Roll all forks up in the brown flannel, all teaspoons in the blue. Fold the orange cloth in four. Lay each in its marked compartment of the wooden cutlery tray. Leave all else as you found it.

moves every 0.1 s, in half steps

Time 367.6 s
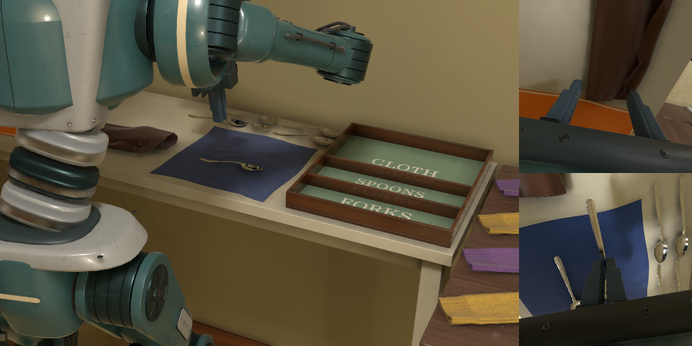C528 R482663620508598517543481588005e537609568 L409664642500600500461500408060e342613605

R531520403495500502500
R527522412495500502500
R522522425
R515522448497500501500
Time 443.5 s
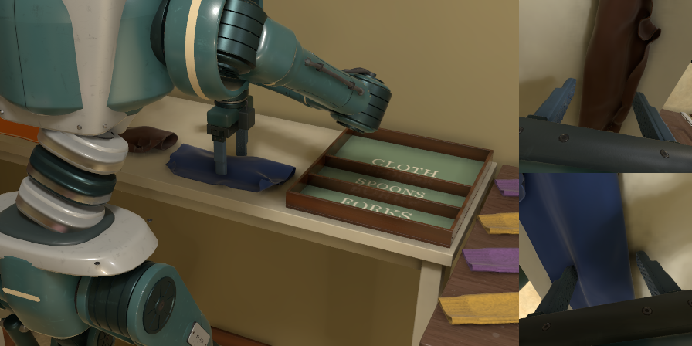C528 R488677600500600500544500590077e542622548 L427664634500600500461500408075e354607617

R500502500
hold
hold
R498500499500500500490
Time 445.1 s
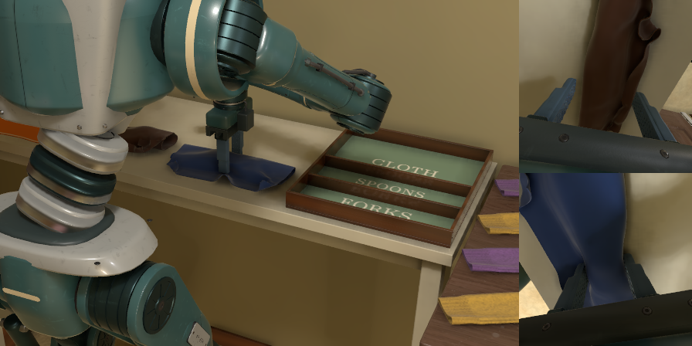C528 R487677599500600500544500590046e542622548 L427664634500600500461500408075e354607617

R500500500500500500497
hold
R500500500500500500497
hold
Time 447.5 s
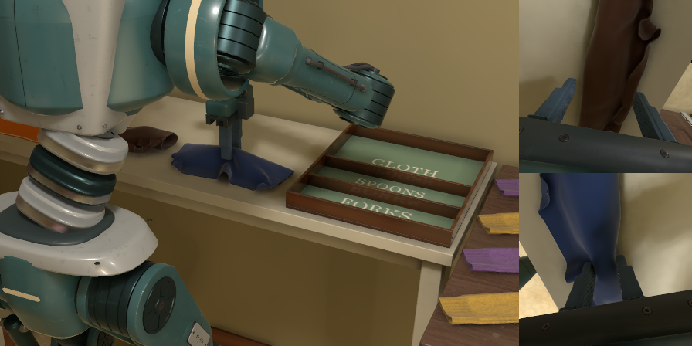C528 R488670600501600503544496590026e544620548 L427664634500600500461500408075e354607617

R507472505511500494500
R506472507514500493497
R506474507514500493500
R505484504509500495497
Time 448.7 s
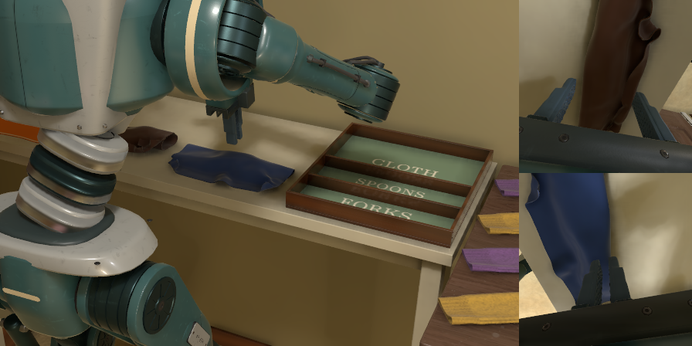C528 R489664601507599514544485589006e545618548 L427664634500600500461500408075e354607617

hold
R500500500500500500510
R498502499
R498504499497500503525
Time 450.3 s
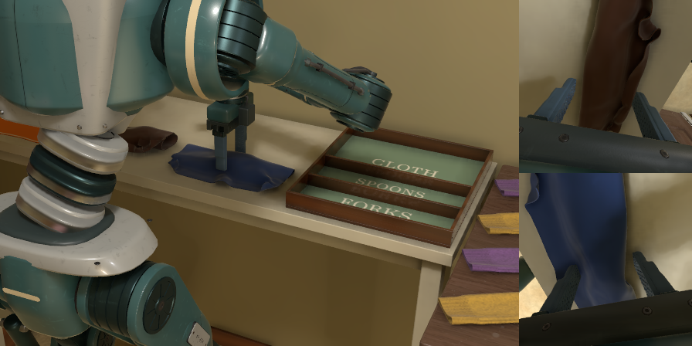C528 R487675599499600498544502590070e542622548 L427664634500600500461500408075e354607617

R500522500
R500516500
R500508500
hold
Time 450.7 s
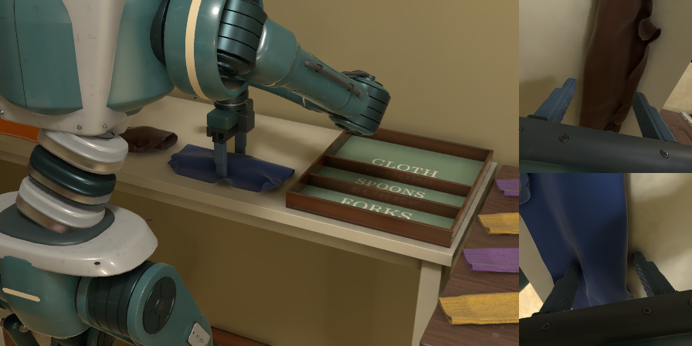C528 R487678599499600498544502590070e542623548 L427664634500600500461500408075e354607617

hold
R500502500500500500491
hold
hold
hold
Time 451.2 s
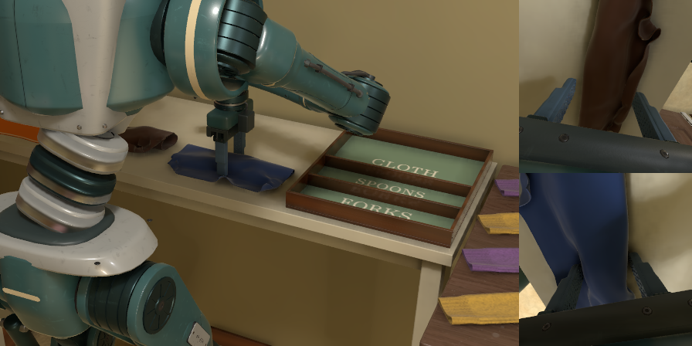C528 R487678599499600498544502590061e542623548 L427664634500600500461500408075e354607617

R501502498500500500492
R499502497
hold
hold
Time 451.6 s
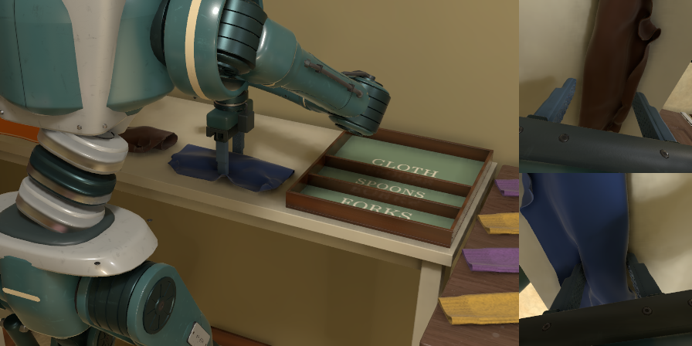C528 R487678599499600498544502590053e542623548 L427664634500600500461500408075e354607617

R501502498500500500491
R499502497
hold
hold
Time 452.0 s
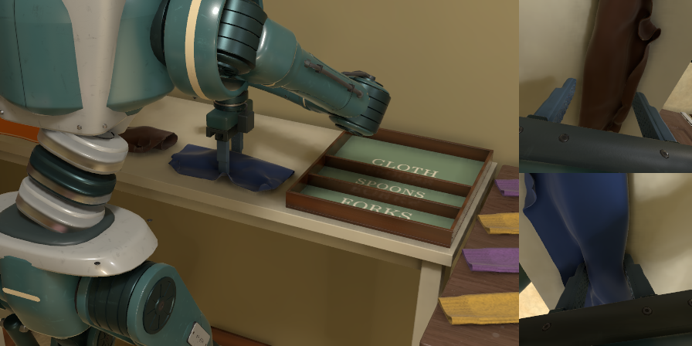C528 R487678599499600498544502590044e542623548 L427664634500600500461500408075e354607617

hold
hold
R500502500500500500497
hold
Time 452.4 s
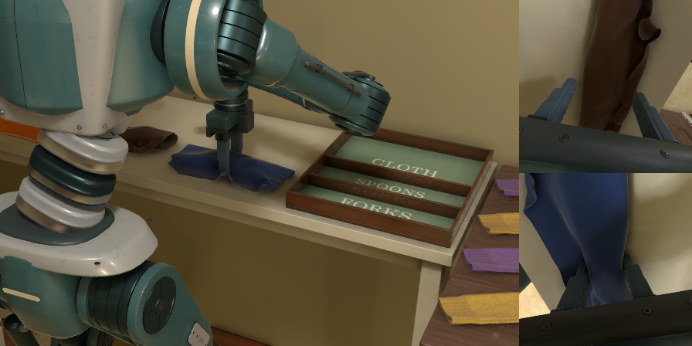C528 R487678599499600498544502590042e542623548 L427664634500600500461500408075e354607617

R500502500500500500497
hold
R500502500501500498497
hold
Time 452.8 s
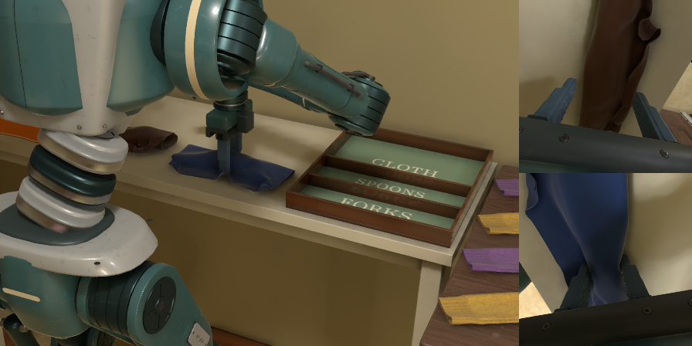C528 R487678599499600498544502590036e542623548 L427664634500600500461500408075e354607617

R502502501500500500497
hold
R502502501500500500497
hold
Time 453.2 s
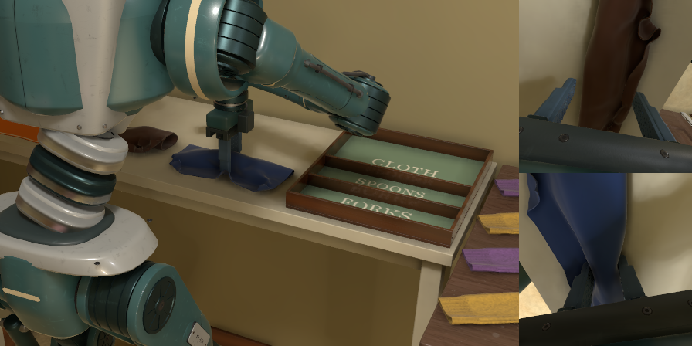C528 R487678599499600498544503590031e542623548 L427664634500600500461500408075e354607617

R500502500501500498497
hold
R502502501500500500497
hold
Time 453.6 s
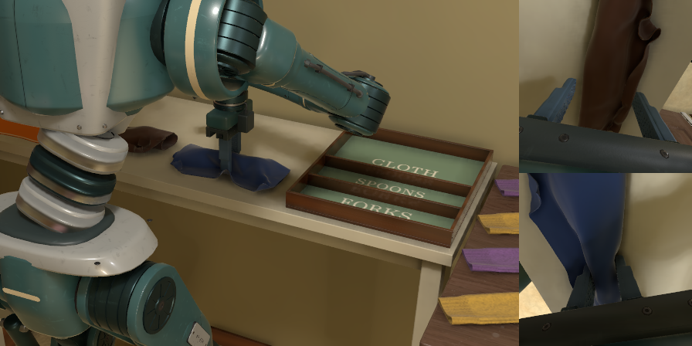C528 R487678599499600498544503590026e542623548 L427664634500600500461500408075e354607617

R500502500500500500497
hold
hold
hold
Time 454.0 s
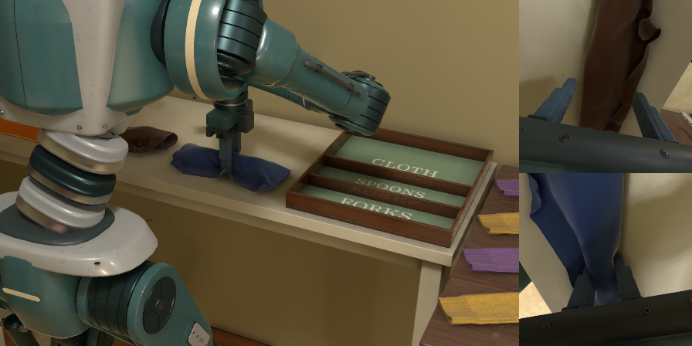C528 R487678599499600498544503590025e542623548 L427664634500600500461500408075e354607617

R500500500500500500497
R500496500
R501490503
R501486503
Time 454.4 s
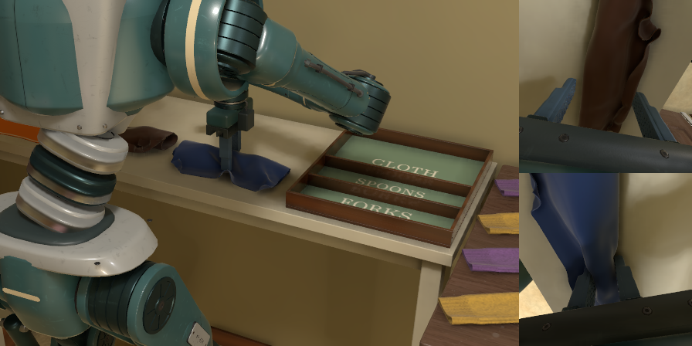C528 R487677599499600498544503590024e542623548 L427664634500600500461500408075e354607617

R500484500501500498497
R500482500
R499484502
R500490500
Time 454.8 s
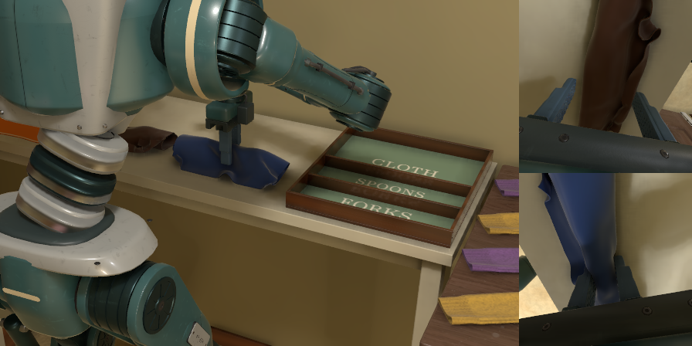C528 R487674599500600498544502590024e542622549 L427664634500600500461500408075e354607617

R500496500
hold
hold
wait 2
R502494501503500499500
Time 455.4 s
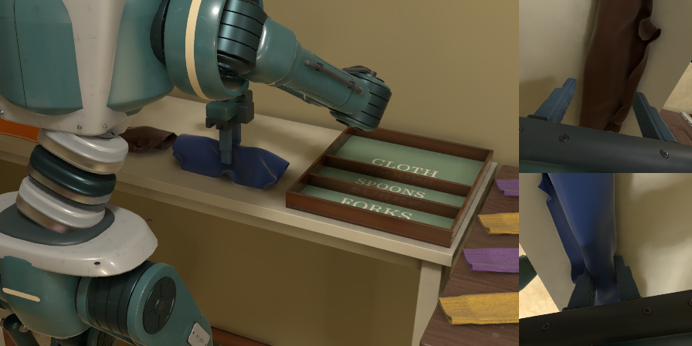C528 R487673599500600498544502590024e542621549 L427664634500600500461500408075e354607617

R503488503505500498500
R506480507510500497500
R507474509513500495500
R506470511514500493497
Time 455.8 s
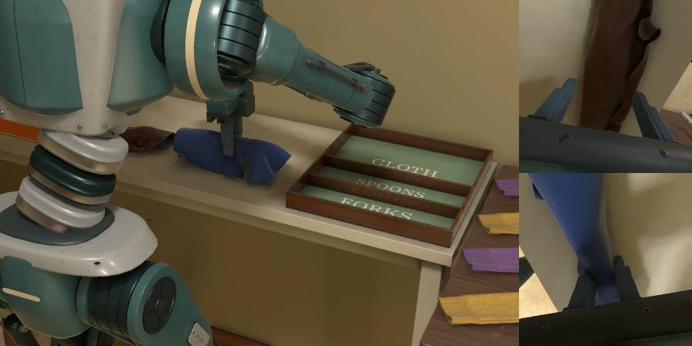C528 R488669601503600506544493590023e544620548 L427664634500600500461500408075e354607617

R508470512516500493500
R508470512516500493500
R507472509514500493500
R506478507510500496500
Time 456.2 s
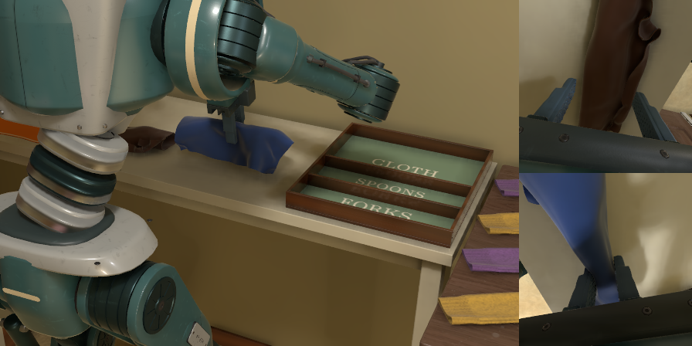C528 R490662603508598517543481588023e545618549 L427664634500600500461500408075e354607617

R505486504506500496500
hold
R499498502
hold
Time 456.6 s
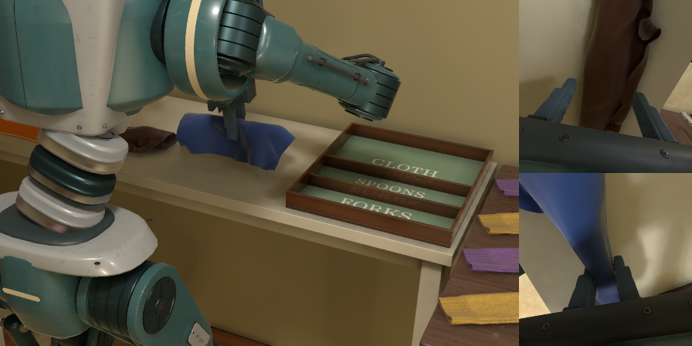C528 R490661603509598518543479588023e546617549 L427664634500600500461500408075e354607617

hold
R500500500502500501500
hold
hold
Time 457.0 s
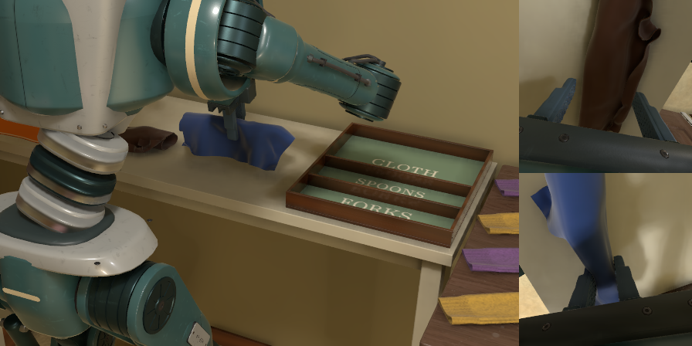C528 R490661604509598519543479588023e546617548 L427664634500600500461500408075e354607617

hold
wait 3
R500498500
hold
hold
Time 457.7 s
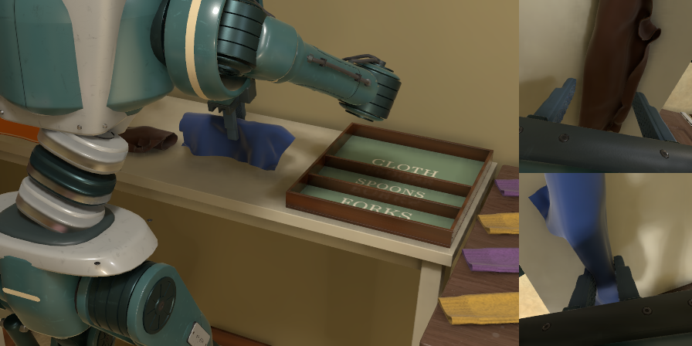C528 R490661604509598519543479588023e546617548 L427664634500600500461500408075e354607617

hold
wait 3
R500500500500496500500
R501498503500492500500
R503498503498488499500
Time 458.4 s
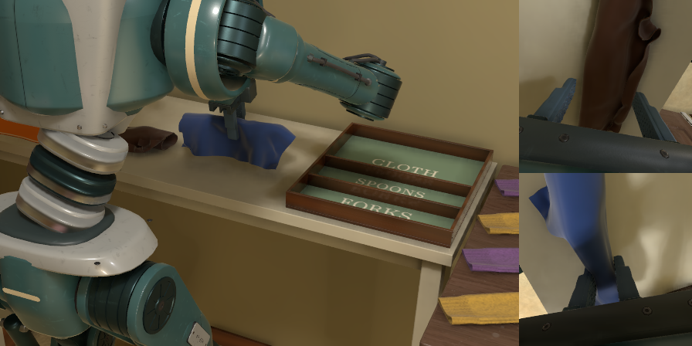C528 R490661604508598519541479589023e546617548 L427664634500600500461500408075e354607617

R504498506498482499500
R504498506500476500500
R503498508500472500500
R504498510500468500500
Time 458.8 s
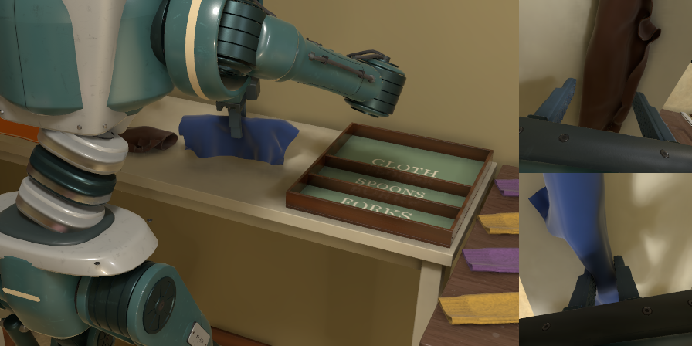C528 R491661606504598520522479595023e547615548 L427664634500600500461500408075e354607617

R504496510500464500500
R506498511497462501500
R506498511497462501500
R504496510500464500500
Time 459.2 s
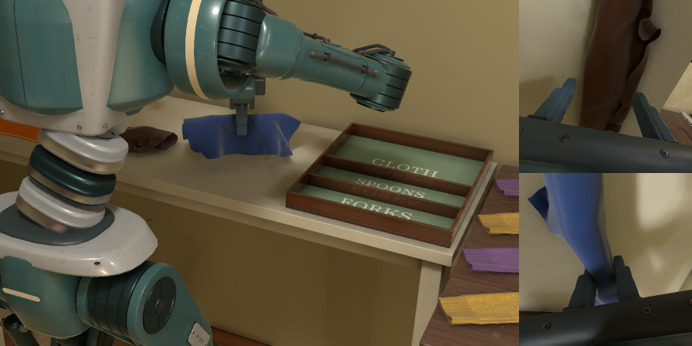C528 R493661608498598520494480598023e549612547 L427664634500600500461500408075e354607617

R504498510500464500500
R507498509500464500500
R505498509500466500500
R503498508500468500500
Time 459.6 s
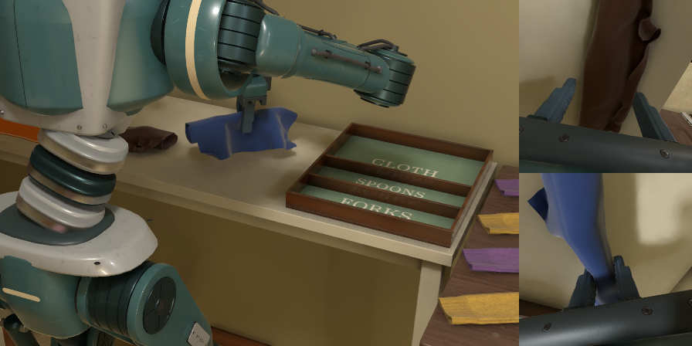C528 R494660610493598519468480593023e551610547 L427664634500600500461500408075e354607617

R503500508500468500500
R504500506500468500500
R504500506500466500500
R504500506501464503500
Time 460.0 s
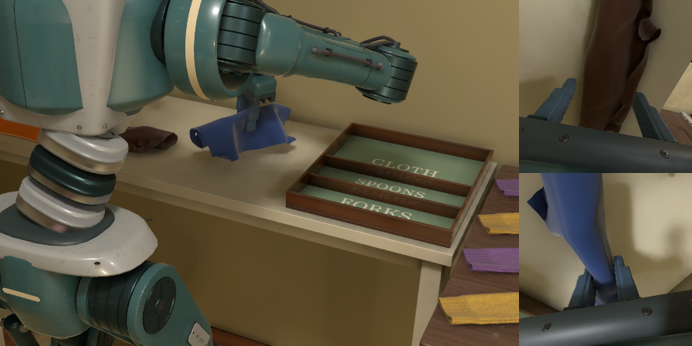C528 R494660611489598517448480583023e551609547 L427664634500600500461500408075e354607617

R506502507501462503500
R508502506502464501500
R507502505502464501500
R507500505501466503500
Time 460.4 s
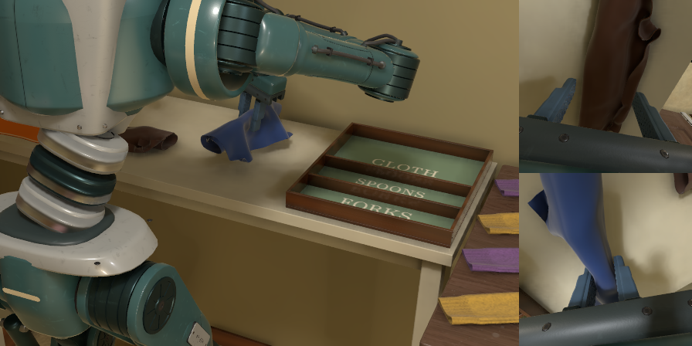C528 R496661613483598514425478563023e552608546 L427664634500600500461500408075e354607617

R507502505501470503500
R507502503502474501500
R506502500502476501500
R506504500499482502500
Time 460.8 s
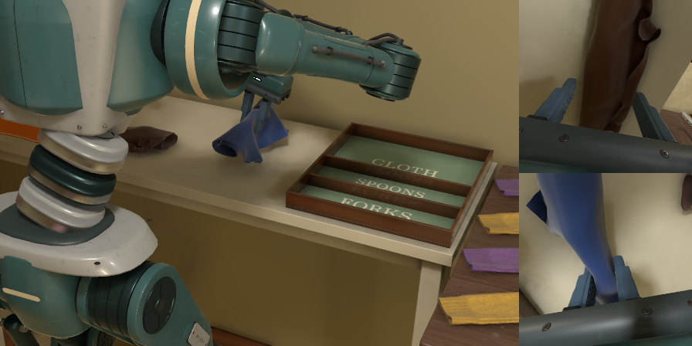C528 R498662614479597511415477547023e553607546 L427664634500600500461500408075e354607617

R506504500501488503500
R505504498501494503500
R509506495501498503500
R513510495
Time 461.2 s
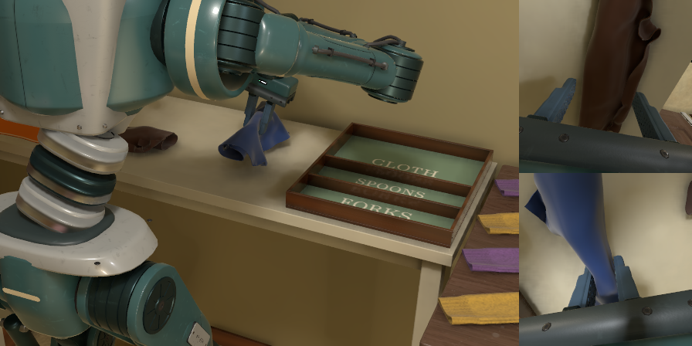C528 R499663613477597511413475543023e553607545 L427664634500600500461500408075e354607617

R516514492501500503500
R520516489
R522516488501500503497
R522516489502500501497
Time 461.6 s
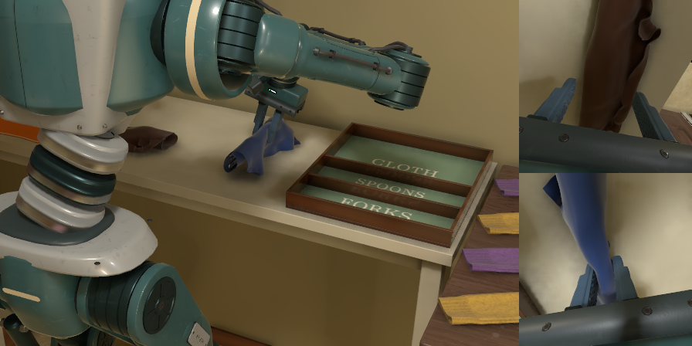C528 R504667611475596511414473543019e555608540 L427664634500600500461500408075e354607617

R521516491502500501500
R520514489500500500497e509496484
R520512489500500500497e508494486
R518512492500500500497
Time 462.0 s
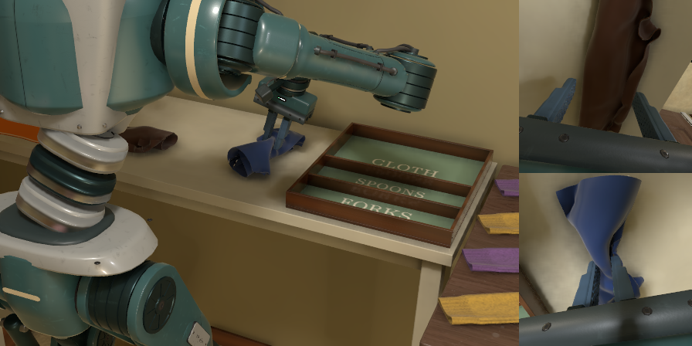C528 R508669609475596512414473543017e557608537 L427664634500600500461500408075e354607617

R519514491
R517512490500500500497
R517512490
R516512492500500500497
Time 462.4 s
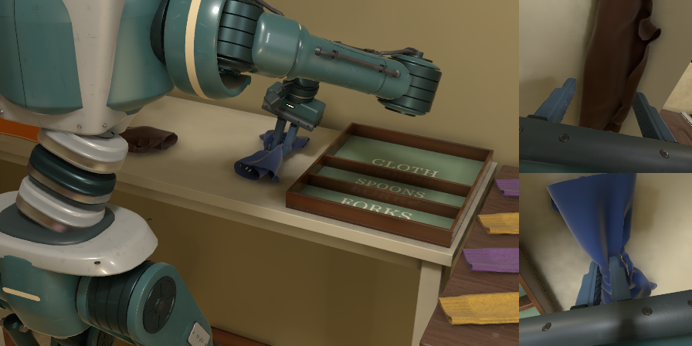C528 R512672607475596512414473543012e558608533 L427664634500600500461500408075e354607617

R516512492498500499500
R519510491497500497500
R519510491497500492497
R519512491496500490500
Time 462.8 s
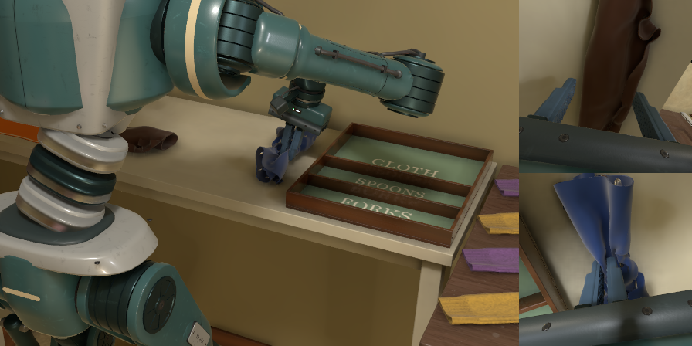C528 R516674605479597510413476543006e559608532 L427664634500600500461500408075e354607617

R516510492494500489500
R512510492495500491500
R507512494496500494500
R506510496
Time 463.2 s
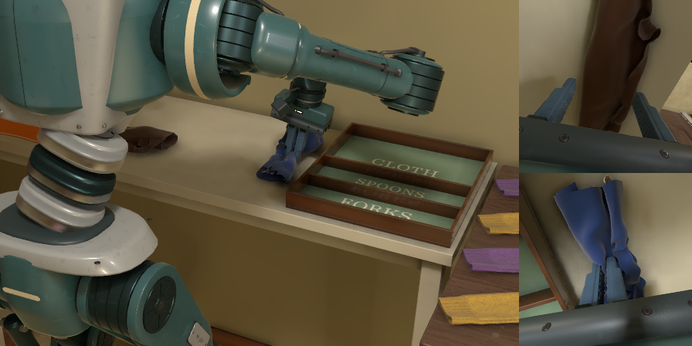C528 R518675604484598509412481543006e559607532 L427664634500600500461500408075e354607617

R503508499496500498500
hold
hold
hold
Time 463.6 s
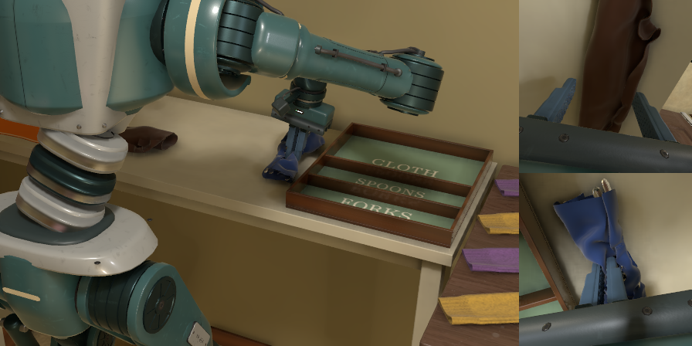C528 R518675604484598508412482543006e559607532 L427664634500600500461500408075e354607617

R501508498
hold
hold
hold
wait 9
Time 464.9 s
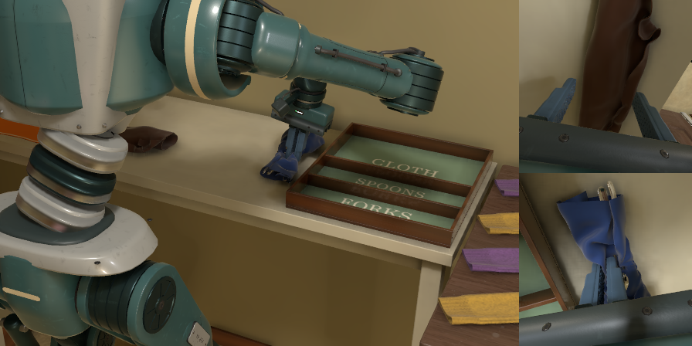C528 R518675604484598508412482543006e559608532 L427664634500600500461500408075e354607617

hold
hold
hold
hold
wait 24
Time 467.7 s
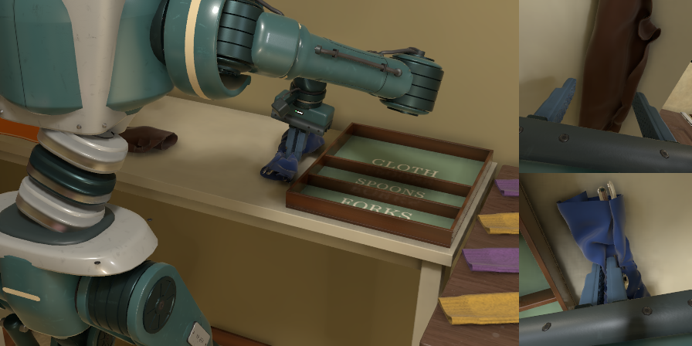C528 R518675604484598508412482543006e559608532 L427664634500600500461500408075e354607617

hold
hold
hold
hold
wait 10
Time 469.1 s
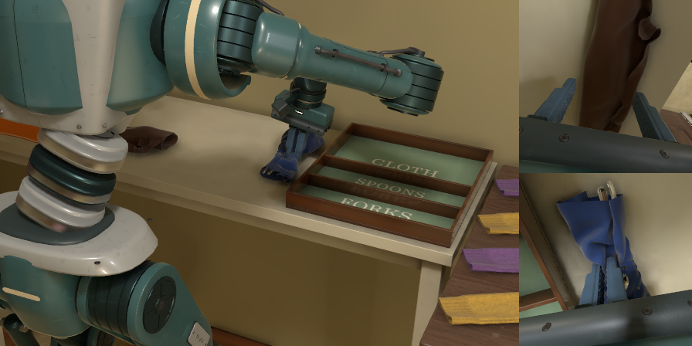C528 R518675604484598508412482543006e559608532 L427664634500600500461500408075e354607617

R501502498498500499509
R500498500498500499510
R500494500498500499506
R499492502500500500505
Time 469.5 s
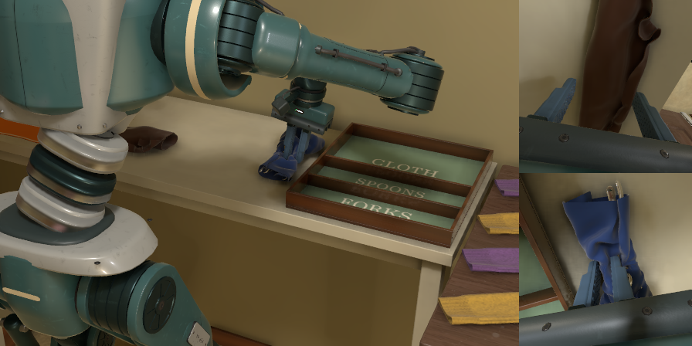C528 R518675603484598507412483543015e559607533 L427664634500600500461500408075e354607617

R499492502
R500492500500500500511
R500490500
R500486500500500500503
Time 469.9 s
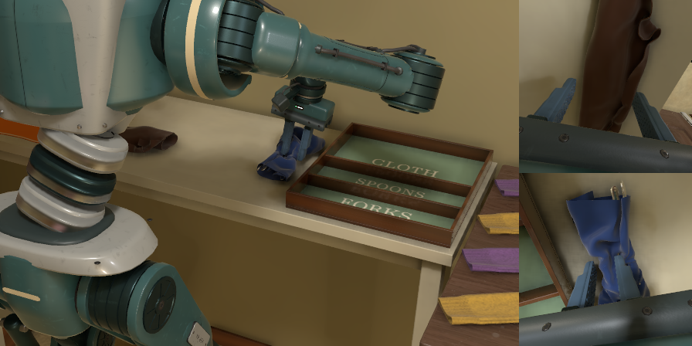C528 R518672604484598507412483543028e559607533 L427664634500600500461500408075e354607617

R500480500
R500476500
R500472500
R500470500501500498515
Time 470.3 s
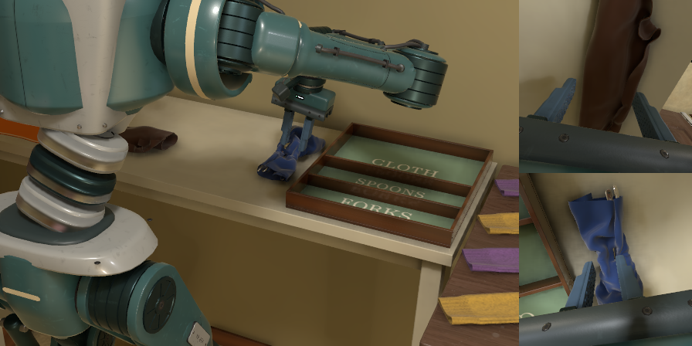C528 R518667604484598507412483543032e560605532 L427664634500600500461500408075e354607617

R496468498498500495500
R493468497495500491520
R487468495493500486500
R484470491492500482518
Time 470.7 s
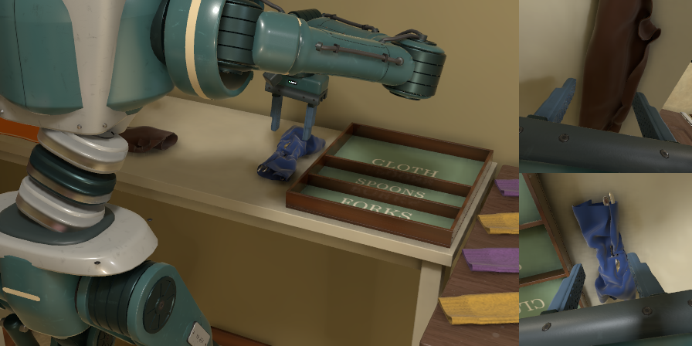C528 R516660602492600503410492544061e560602535 L427664634500600500461500408075e354607617

R488476493493500484500
R492484494494500489500
R495492496496500494500
hold
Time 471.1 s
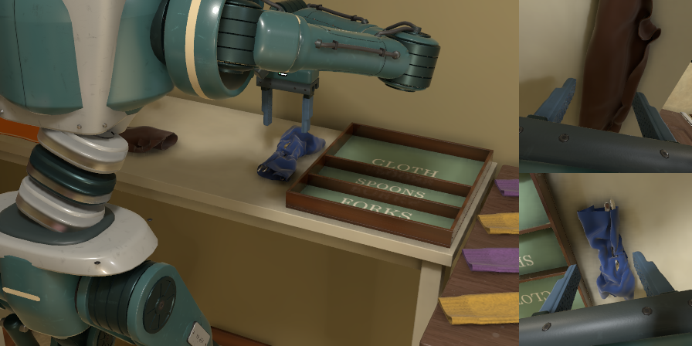C528 R515657601500600500410500544070e558600540 L427664634500600500461500408075e354607617

hold
hold
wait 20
R499500502500504500497 L503500497500498500497
R500500504500506500496 L507498494
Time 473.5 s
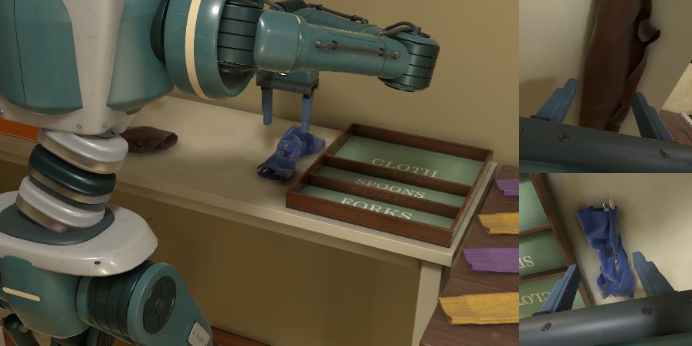C528 R514657602499600500411500546066e558601540 L428664633500600499462500408072e354607617

R502500505500510500500 L511496489500494500500
R503500508500514500500 L517494485500490500495
R504500510500520500500 L523494481500488500500
R505500513500524500495e499492508 L527494476500488500497
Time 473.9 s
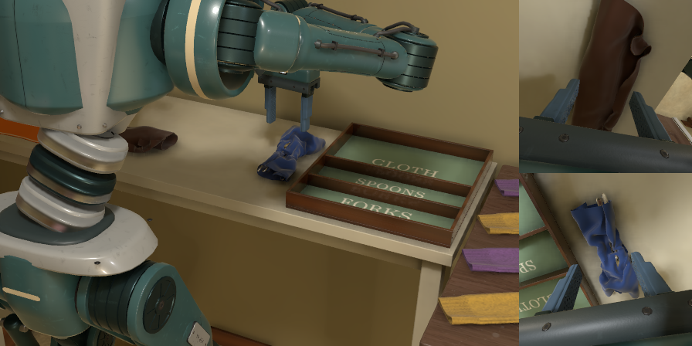C528 R515657603499600500418500557061e558601541 L432663630500600499469500405064e357608618

R507500516500526500500e498492510 L530492474500486500500
R508500518501528498500e494504510 L536490471500482500497
R508500518500532500500e494504508 L539490468500482500500
R508500518500534500496 L540492467500482500497
